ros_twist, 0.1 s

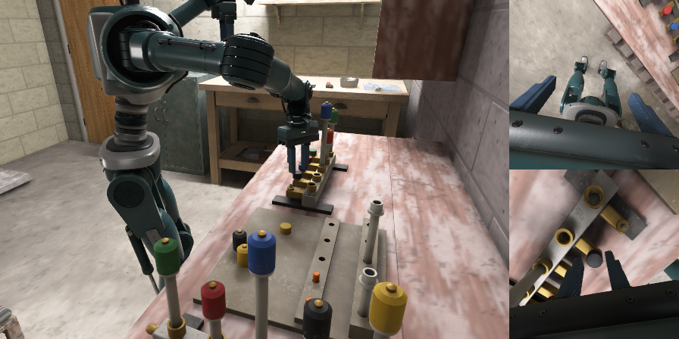R 434 -276 79, 2 -8 -100, -95 -30 0, 33. L 301 59 389, 0 0 -100, 0 -100 0, 110. Base. Camera 96 -1094 458, 23 89 -40, 97 -25 0

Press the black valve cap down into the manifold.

right_twist: {linear: {x: 0.000, y: 0.000, z: -0.003}, angular: {x: 0.00, y: 0.00, z: 0.00}}
right_gripper: {position: 0.033}
left_twist: {linear: {x: 0.000, y: 0.000, z: 0.000}, angular: {x: 0.00, y: 0.00, z: 0.00}}
left_gripper: {position: 0.110}
cmd_vel: {linear: {x: 0.000, y: 0.000}, angular: {z: 0.00}}
